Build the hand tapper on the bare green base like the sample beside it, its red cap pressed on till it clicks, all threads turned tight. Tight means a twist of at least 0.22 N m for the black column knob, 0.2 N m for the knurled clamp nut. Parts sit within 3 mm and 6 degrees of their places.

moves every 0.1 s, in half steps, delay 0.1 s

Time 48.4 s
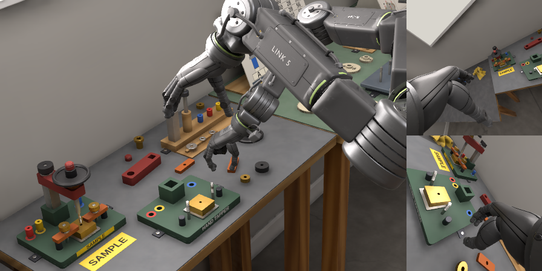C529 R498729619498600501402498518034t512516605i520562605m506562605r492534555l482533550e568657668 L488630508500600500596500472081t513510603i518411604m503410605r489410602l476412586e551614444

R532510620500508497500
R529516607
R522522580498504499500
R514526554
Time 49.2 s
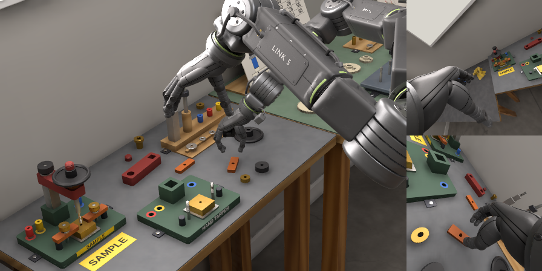C529 R504734645500600500403500523034t512516605i520562605m506562605r492534555l482533550e583655678 L488630508500600500596500472081t513510603i518411604m503410605r489410602l476412586e551614444

hold
hold
hold
hold
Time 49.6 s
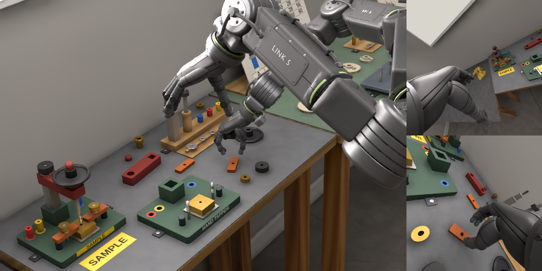C529 R504735645500600500403500523034t512516605i520562605m506562605r492534555l482533550e583656677 L488630508500600500596500472081t513510603i518411604m503410605r489410602l476412586e551614444

hold
hold
R502498501
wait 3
R503516500
R503534500t500503500i500498500m500497500
R504548498t500504499i500499500m500498499e483518489
R503548500t501509499i500496500m500496499r500500499l501500499e486522489
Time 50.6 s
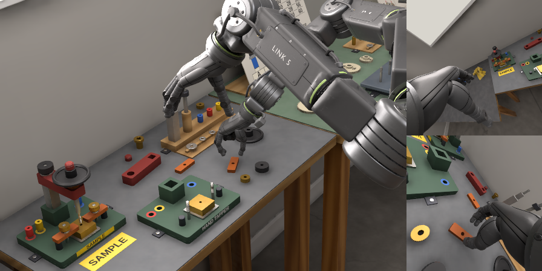C529 R504737645500600500403500523033t512517605i520562605m506562605r492534555l482533550e583657677 L488630508500600500596500472081t513510603i518411604m503410605r489410602l476412586e551614444

R503542500t500501500i501500500m500499500r500500501l501500500e486520489
R503532500t500505499i500497499m500497499r500500499l500500499
R503520500t500497500i500500501m500501500r500500501l500500501
Ri500500501
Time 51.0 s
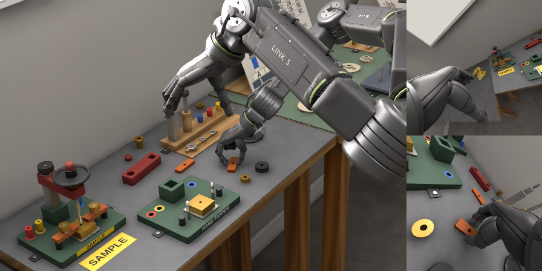C529 R504744645500600500403500523025t513522604i520559605m506559605r492534555l482533550e581660676 L488630508500600500596500472081t513510603i518411604m503410605r489410602l476412586e551614444

Rt500496501
Rt500498501i500502500
hold
hold
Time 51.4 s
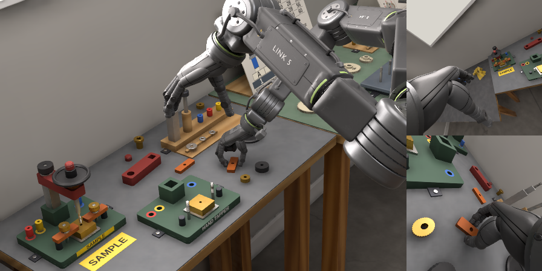C529 R504745645500600500403500523027t513519604i520558605m506560605r492534556l482533550e581661675 L488630508500600500596500472081t513510603i518411604m503410605r489410602l476412586e551614444

R503502500
R503500500i501502500
hold
Rt500505500i500496500m500496500
hold
R502500501i500495500m500496501
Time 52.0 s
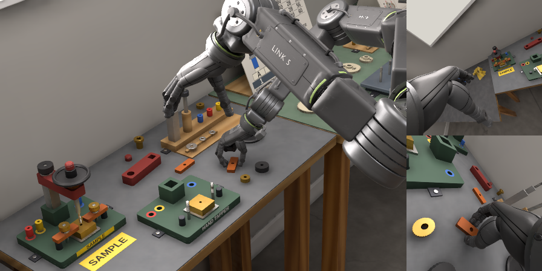C529 R504745645500600500403500523027t512520605i520560605m506559605r492534556l482533551e581661675 L488630508500600500596500472081t513510603i518411604m503410605r489410602l476412586e551614444

R502500501t500505500i500495500m500496501
Rt500505500i500495500m500495500
Rt500500499i500499500m500496500
Rt501508498i499497499m500497499r500500499l500500499
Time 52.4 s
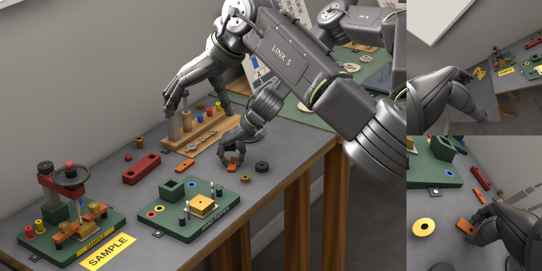C529 R504745645500600500403500523019t512522605i520554606m506555606r492534556l482533551e581661675 L488630508500600500596500472081t513510603i518411604m503410605r489410602l476412586e551614444

Rt501515495i499494498m499495497r500500497l500500498
Rt502521493i499492497m499492496
Rt502519494r500500497l501500498
R497488490i499491497l501500498
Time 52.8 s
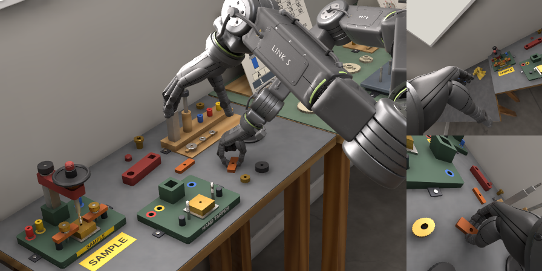C529 R504745645500600500403500523017t513524604i520554605m505554605r492534553l482533549e581661676 L488630508500600500596500472081t513510603i518411604m503410605r489410602l476412586e551614444

R489468474500504500500r500500498
R476448446500510500500r500500498l500500498
R462438415500516500500e439490468
R451438392500522500500r500500498l500500498e416492451
